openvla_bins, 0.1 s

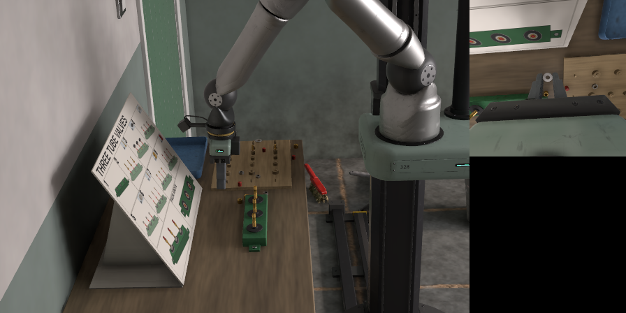R -32 60 1884, 0 90 43, 4 -43 90, 18. Base. Camera 893, -6 -90 -42

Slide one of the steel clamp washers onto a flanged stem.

134 130 111 128 126 133 0 128 128 128
